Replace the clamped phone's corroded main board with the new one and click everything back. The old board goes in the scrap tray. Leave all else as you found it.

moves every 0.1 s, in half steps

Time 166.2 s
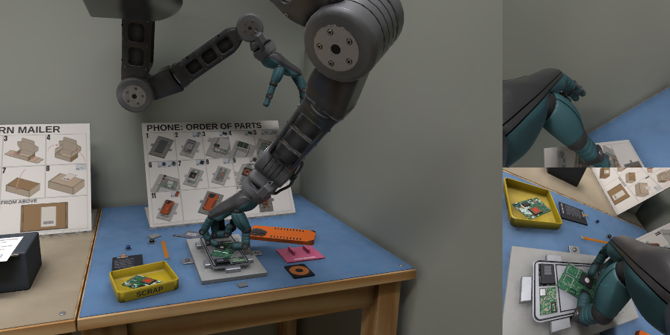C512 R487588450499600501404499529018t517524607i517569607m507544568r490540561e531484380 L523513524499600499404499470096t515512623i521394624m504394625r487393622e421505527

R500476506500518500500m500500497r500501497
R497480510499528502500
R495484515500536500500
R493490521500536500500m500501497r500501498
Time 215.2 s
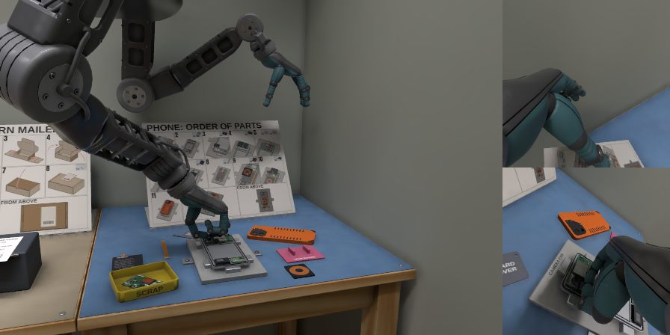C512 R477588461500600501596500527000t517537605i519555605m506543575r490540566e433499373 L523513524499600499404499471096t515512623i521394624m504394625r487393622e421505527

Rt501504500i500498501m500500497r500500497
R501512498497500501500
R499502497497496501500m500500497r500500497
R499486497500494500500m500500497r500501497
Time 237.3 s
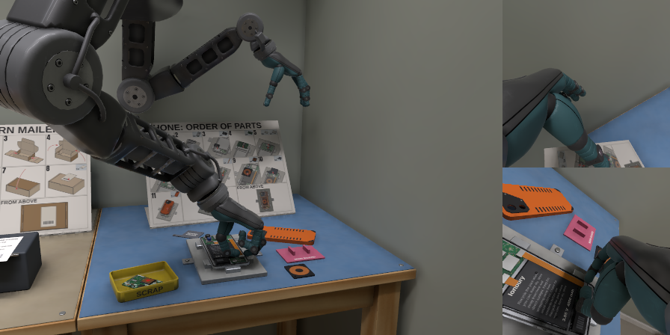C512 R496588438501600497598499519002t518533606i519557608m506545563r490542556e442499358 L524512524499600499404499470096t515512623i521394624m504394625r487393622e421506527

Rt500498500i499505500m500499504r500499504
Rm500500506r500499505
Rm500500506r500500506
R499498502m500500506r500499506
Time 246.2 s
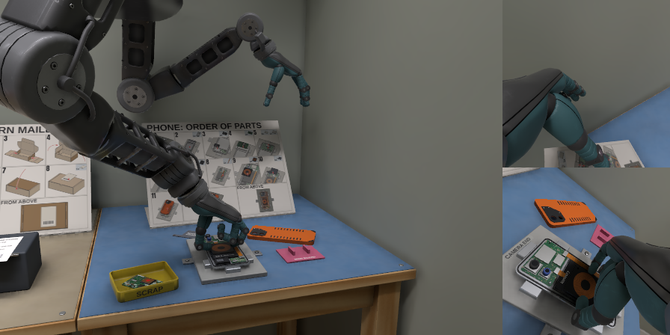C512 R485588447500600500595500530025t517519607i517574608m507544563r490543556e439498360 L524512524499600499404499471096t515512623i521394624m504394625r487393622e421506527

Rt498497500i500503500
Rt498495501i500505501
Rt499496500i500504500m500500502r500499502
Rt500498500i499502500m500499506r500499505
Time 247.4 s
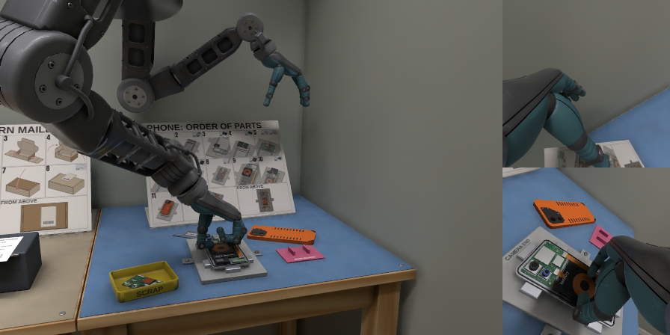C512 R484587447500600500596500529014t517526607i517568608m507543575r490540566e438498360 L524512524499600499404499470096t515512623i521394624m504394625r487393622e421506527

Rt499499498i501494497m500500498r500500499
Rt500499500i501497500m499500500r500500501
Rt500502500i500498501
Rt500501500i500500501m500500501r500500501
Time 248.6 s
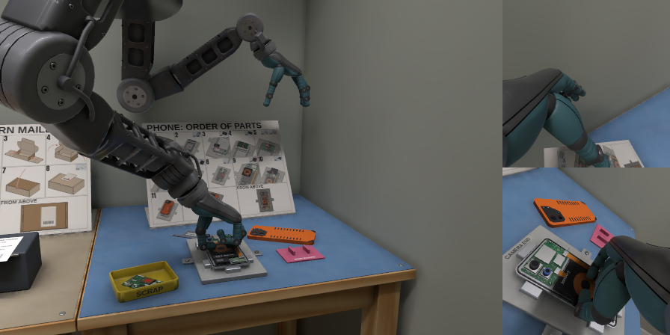C512 R485588447501600501596499529010t517529606i518564606m506543575r490540566e439498361 L523513524499600499404499471096t515512623i521394624m504394625r487393622e421506527

R502522501t500500501
R502522501i499502502
R500516500t500501500i500500501m500500499
R500506500t500504500i500497500m500500497r500500497
R500496500t501507499i501494499
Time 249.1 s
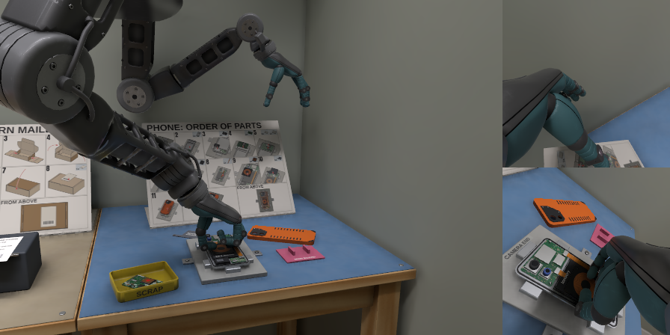C512 R485588447501600501596499529008t517530605i518563606m506543573r490540566e439498361 L524513524499600499404499470096t515512623i521394624m504394625r487393622e421506527

R498488499m500500497r500500497e505498491
R498488499t500496502i499504502m500500502r500500502
R501494498
hold
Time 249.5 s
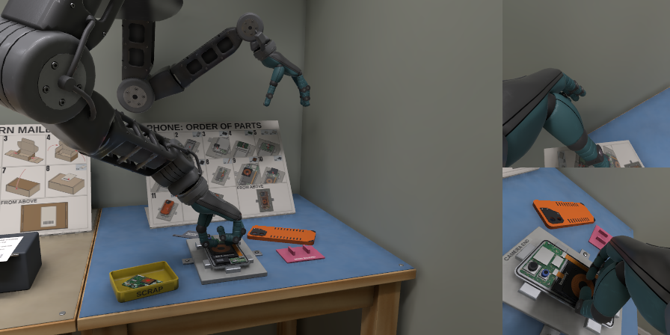C512 R485587447500600500596500529007t518531606i518563607m506543573r490540565e439498360 L524512524499600499404499471096t515512623i521394624m504394625r487393622e421506527

hold
hold
hold
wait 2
R496490507500490500500
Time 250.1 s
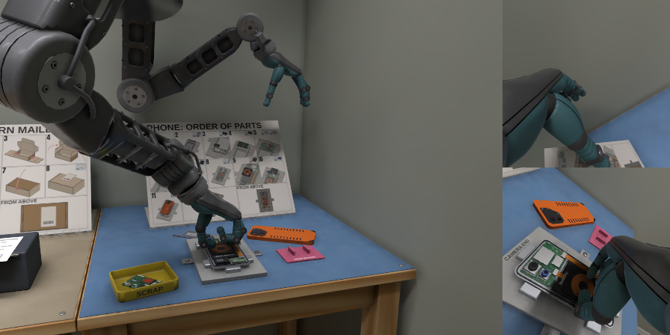C512 R485586447500600500595500530010t517529607i517565608m506543574r490540566e439498360 L524512524499600499404499470096t515512623i521394624m504394625r487393622e421506527

R490480518500478500500t500498500i500502500
R482484532500470500500
R474492544500466500500t500496500i500503500
R469498553499462502500
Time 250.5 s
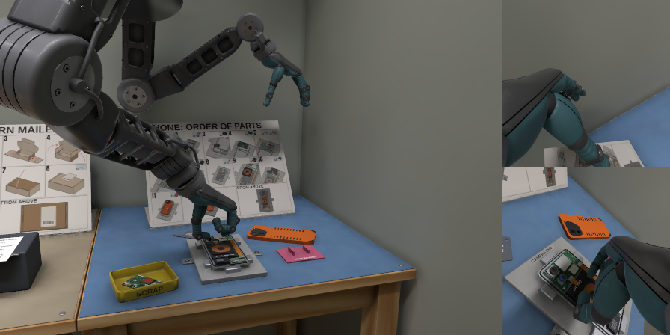C512 R480584454500600500587500550015t517526607i517568608m506543574r490540566e442499359 L524512524499600500404499470096t515512623i521394624m504394625r487393622e421506527

R469498553499462502500t499496500i499504500
R469500553502462501500
R467500553502462501500t499496500i499504500
R467500553502462501500
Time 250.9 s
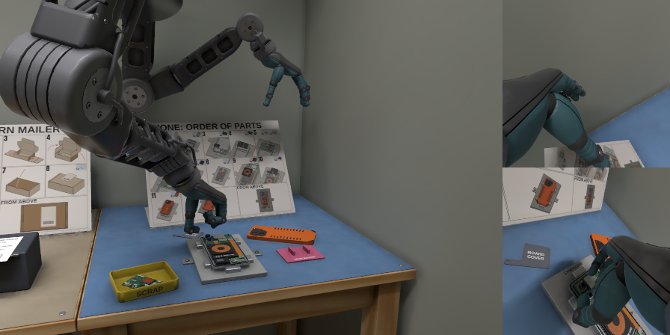C512 R473584465500600500570500572021t517522607i517572608m506543574r490540566e447502362 L523512524499600500404499470096t515512623i521394624m504394625r487393622e421506527

R469500553500462500500t500496500i500504500e539518523
R469500553500462500500e540520525
R471500554499464502500t500497500i500504500e540518527
R469502551501464503500
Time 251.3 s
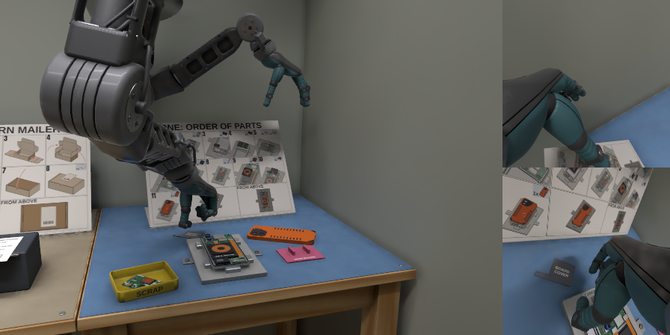C512 R467584476500600500549500587026t517518607i517576608m506543574r490540566e454506367 L523512524499600500404499470096t515512623i521394624m504394625r487393622e421506527

R469508551502464501500t499497501i499503500
R471520546500470500500
R475528540499480502500t499498500
R484532524499490502500
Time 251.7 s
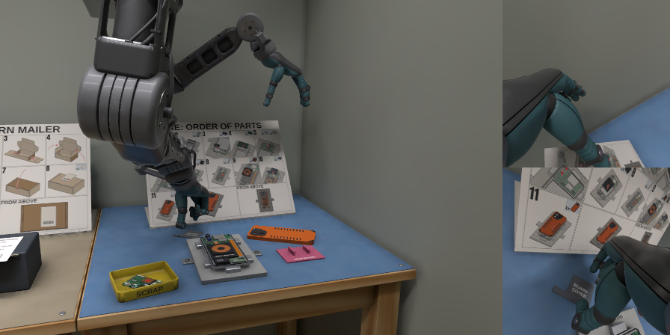C512 R462588485500600500531500595030t516516607i516578608m506543574r490540566e460508376 L524512524499600500404499470096t515512623i521394624m504394625r487393622e421506527

R495528509
R498518499
R500506500502500501500
hold
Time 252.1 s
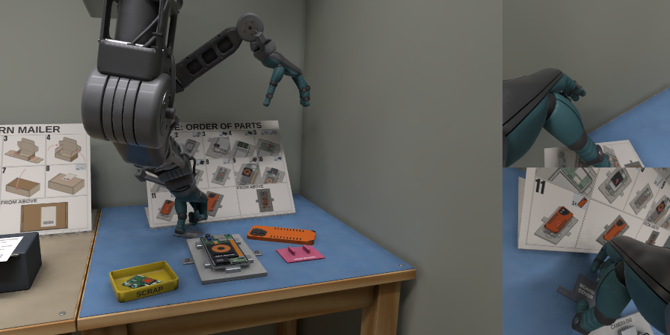C512 R461591486500600500531500595030t516515607i516578608m506543574r490540566e460509378 L524512524499600500404499470096t515512623i521394624m504394625r487393622e421506527

hold
R501506498
R501514498
R503518499
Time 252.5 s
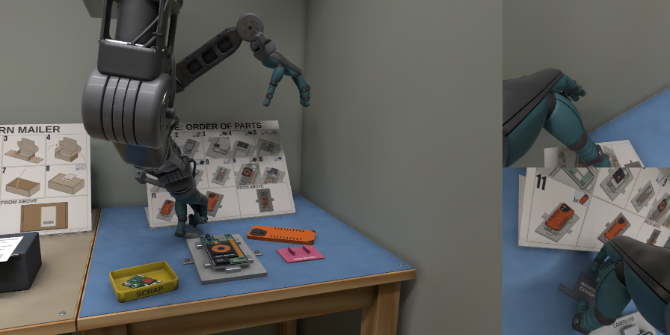C512 R461593485500600500531500595030t516515607i516578608m506543574r490540566e460509378 L524512524499600499404499470096t515512623i521394624m504394625r487393622e421506527

R502516501500498500500
R502510501
R500506500
hold
hold
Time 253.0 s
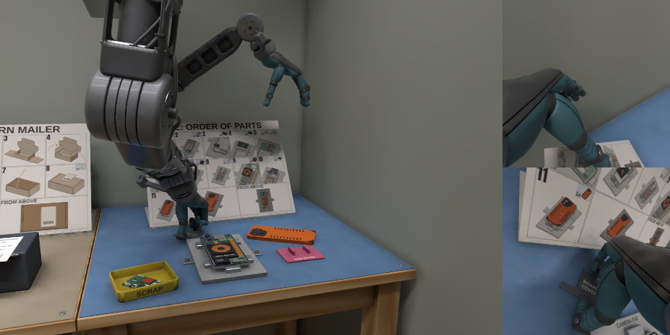C512 R462595486500600500530500595030t515515607i516578608m506543574r490540566e461509379 L524512524499600499404499470096t515512623i521394624m504394625r487393622e421506527

Rt501504499i501495500
Rt501505499
hold
Rt500504500i500495500
Rt500501500i500497499
Rt500507498i501491497m500500498r500500498
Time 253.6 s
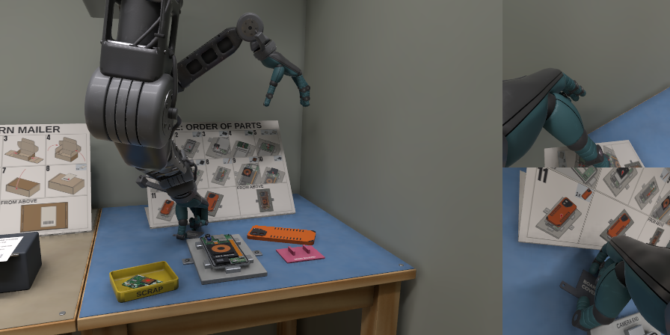C512 R462595486500600500530500595025t516519607i516574608m506543574r490540566e461509379 L524512524499600499404499470096t515512623i521394624m504394625r487393622e421506527

Rt501514496i502486494m500500497r500500497
Rt501516496i503484494m500500497
Rm500500497r500500497
R500498500t501516495m500500497r500500497
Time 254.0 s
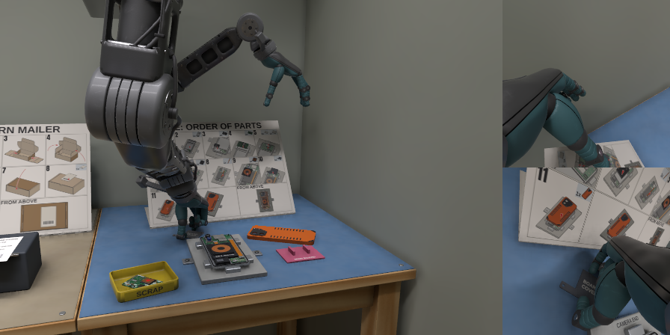C512 R462595485500600500530500595024t516519607i517575608m506543570r490540562e461509379 L524512524499600499404499470096t515512623i521394624m504394625r487393622e421506527

R500494500m500500497
R500480500m500500497r500501497
R503466497
R512458489500494500500m500500497r500501497
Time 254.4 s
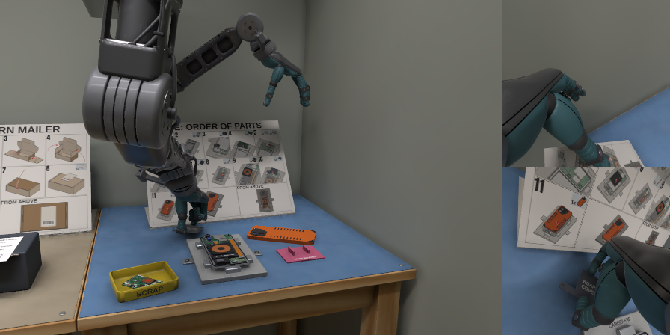C512 R462590485500600500530500595024t516519607i517574608m506543567r490541559e461509377 L523512524499600499404499471096t515512623i521394624m504394625r487393622e421506527

R524458478500486500500
R535466467500476500500
R538478459500468500500m500501498r500501499e593494456
R541490456500464500500
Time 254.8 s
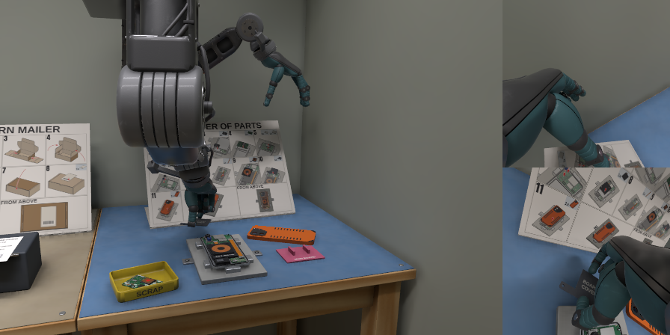C512 R469584478500600500512500599025t516519607i517574608m506544564r490542557e473508369 L523512524499600499404499470096t515512623i521394624m504394625r487393622e421506527

R545496455500462500500
R543500455500462500500
R543502455499464502500
R541504456499464502500
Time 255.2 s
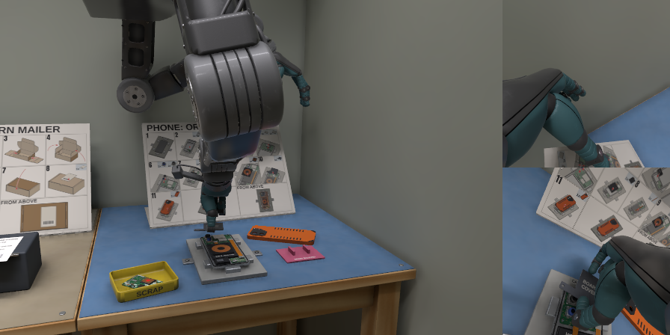C512 R478584469500600500485500599025t516519607i517574608m506544563r490542556e494503363 L523512524499600499404499470096t515512623i521394624m504394625r487393622e421506527

R540508460499466502500
R525514474500476500500
R511520491499488502500
R498516499
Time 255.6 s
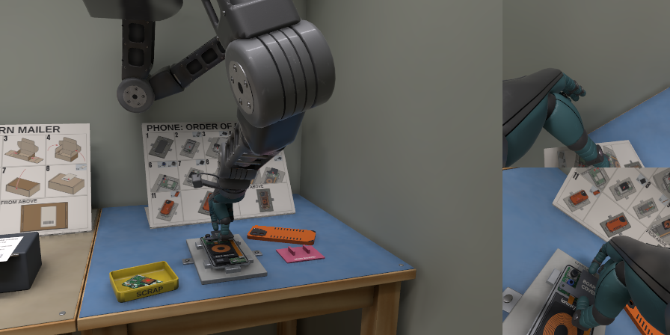C512 R482587464500600500471500596025t516519607i517574608m506544563r490542556e507499362 L523512524499600500404499470096t515512623i521394624m504394625r487393622e421506527

hold
R500500500500500500500
hold
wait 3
R502502501
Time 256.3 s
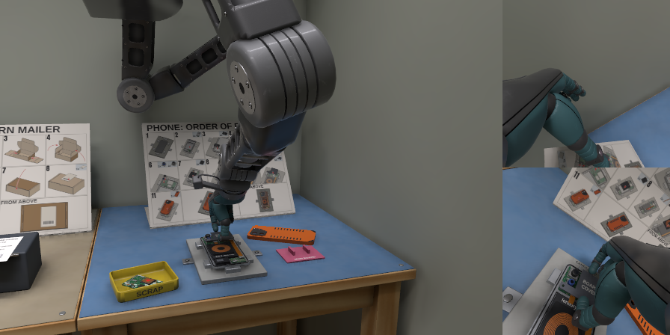C512 R482587464500600500471500596025t516519607i517574608m506544563r490542556e507499363 L524512524499600499404499470096t515512623i521394624m504394625r487393622e421506527

R502504501500502500500
R500504500t501512496i501488496
Rt500504499i500496499
Rt499499500i500501500
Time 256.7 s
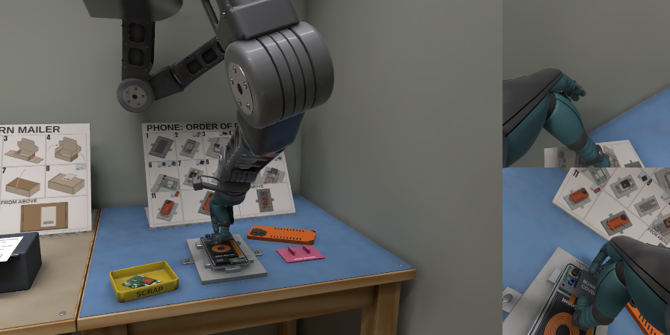C512 R482588464500600500471500596025t517519607i517574608m506544563r490542556e506499363 L524512524499600499404499470096t515512623i521394624m504394625r487393622e421506527

Rt498497501i500503500
hold
Rt500498500i499503500m500499503r500499503
Rm500500506r500499505
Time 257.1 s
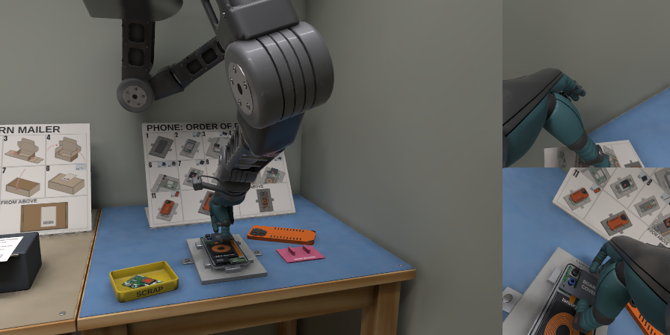C512 R482588464500600500471500596029t515517608i516578608m506544565r490542558e506499363 L524512524499600499404499470096t515512623i521394624m504394625r487393622e421506527

Rt501499499m500499507r500498506
Rm500500506r500499505
R500498500m500500505r500499504
R498494499500498500500t501505499i501494500m500500504r500500503
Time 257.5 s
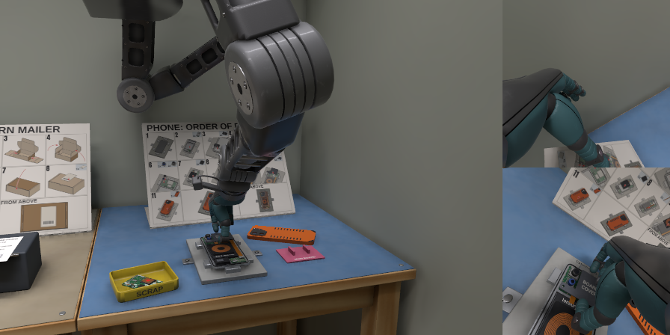C512 R482587464500600500471500596030t516516607i516578608m506544573r490540564e506499363 L524512524499600499404499470096t515512623i521394624m504394625r487393622e421506527

Rt501512499i501488500r500500502
Ri501488500
Rt499501499i500499499
Rt500503499i501497498m500500498r500500498
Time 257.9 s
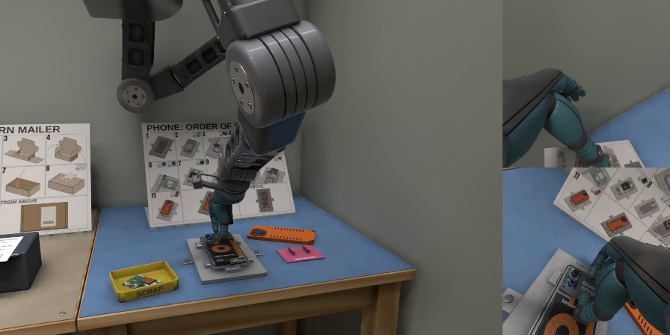C512 R482587464500600500471500596016t517525606i517568607m506543574r490540566e507499363 L524512524499600499404499470096t515512623i521394624m504394625r487393622e421506527

Rt500503500i500498500m500501500r500500501
Rt500499500i501494499m500500499r500500499
Rt501505498i502489497m500500497r500500498
Rt501500500i500499500m500500501r500500501
